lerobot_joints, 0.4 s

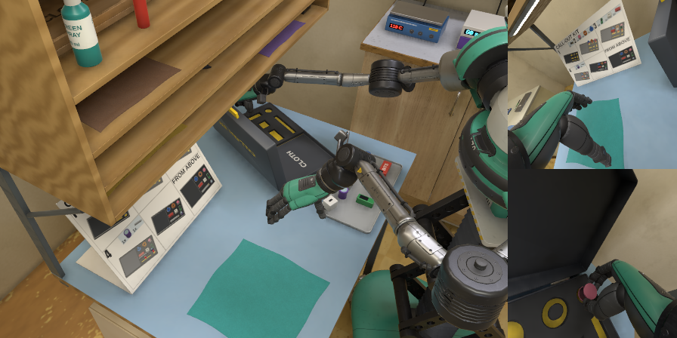R joints 53 30 -26 38 37 -41 4, 684 -439 860, 11 -1 -99, 97 -22 11, 21, tips 15 29 124, 24 66 125, 5 63 124, -10 43 56, -22 42 51. L joints 98 46 -100 117 54 -73 79, 489 99 1021, 0 0 -100, -100 0 0, 96, tips 15 12 123, 21 -106 124, 4 -106 125, -13 -107 122, -28 -104 102. Torso joints 321. Base. Camera 536 775 1846, 6 -70 -71, -100 -8 0
{"right_j1.pos": 53.1, "right_j2.pos": 30.4, "right_j3.pos": -26.0, "right_j4.pos": 38.2, "right_j5.pos": 37.0, "right_j6.pos": -41.2, "right_j7.pos": 4.5, "right_grip.pos": 22, "right_thumb_x.pos": 15.4, "right_thumb_y.pos": 28.8, "right_thumb_z.pos": 123.9, "right_index_x.pos": 23.9, "right_index_y.pos": 66.2, "right_index_z.pos": 125.1, "right_middle_x.pos": 5.4, "right_middle_y.pos": 63.3, "right_middle_z.pos": 124.2, "right_ring_x.pos": -10.5, "right_ring_y.pos": 43.3, "right_ring_z.pos": 55.8, "right_little_x.pos": -21.9, "right_little_y.pos": 41.9, "right_little_z.pos": 51.1, "left_j1.pos": 98.0, "left_j2.pos": 46.1, "left_j3.pos": -99.9, "left_j4.pos": 117.1, "left_j5.pos": 53.7, "left_j6.pos": -72.7, "left_j7.pos": 78.8, "left_grip.pos": 100, "left_thumb_x.pos": 15.1, "left_thumb_y.pos": 12.0, "left_thumb_z.pos": 123.1, "left_index_x.pos": 21.1, "left_index_y.pos": -105.7, "left_index_z.pos": 124.2, "left_middle_x.pos": 4.0, "left_middle_y.pos": -106.2, "left_middle_z.pos": 125.3, "left_ring_x.pos": -12.5, "left_ring_y.pos": -106.9, "left_ring_z.pos": 121.6, "left_little_x.pos": -28.1, "left_little_y.pos": -104.4, "left_little_z.pos": 102.2, "t1.pos": 320.8, "forward.pos": 0.0, "left.pos": 0.0, "turn_left.pos": 0.0}

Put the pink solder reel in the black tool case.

{"right_j1.pos": 54.1, "right_j2.pos": 29.3, "right_j3.pos": -25.9, "right_j4.pos": 34.8, "right_j5.pos": 37.5, "right_j6.pos": -39.3, "right_j7.pos": 2.7, "right_grip.pos": 7, "right_thumb_x.pos": 18.3, "right_thumb_y.pos": 52.3, "right_thumb_z.pos": 116.0, "right_index_x.pos": 22.0, "right_index_y.pos": 53.5, "right_index_z.pos": 121.3, "right_middle_x.pos": 5.5, "right_middle_y.pos": 56.9, "right_middle_z.pos": 121.7, "right_ring_x.pos": -10.7, "right_ring_y.pos": 43.6, "right_ring_z.pos": 55.5, "right_little_x.pos": -21.4, "right_little_y.pos": 41.8, "right_little_z.pos": 51.1, "left_j1.pos": 98.0, "left_j2.pos": 46.0, "left_j3.pos": -100.0, "left_j4.pos": 116.9, "left_j5.pos": 53.7, "left_j6.pos": -72.7, "left_j7.pos": 78.7, "left_grip.pos": 100, "left_thumb_x.pos": 15.1, "left_thumb_y.pos": 12.0, "left_thumb_z.pos": 123.1, "left_index_x.pos": 21.1, "left_index_y.pos": -105.7, "left_index_z.pos": 124.2, "left_middle_x.pos": 4.0, "left_middle_y.pos": -106.2, "left_middle_z.pos": 125.3, "left_ring_x.pos": -12.5, "left_ring_y.pos": -106.9, "left_ring_z.pos": 121.6, "left_little_x.pos": -28.1, "left_little_y.pos": -104.4, "left_little_z.pos": 102.2, "t1.pos": 320.8, "forward.pos": 0.1, "left.pos": 0.0, "turn_left.pos": 0.0}
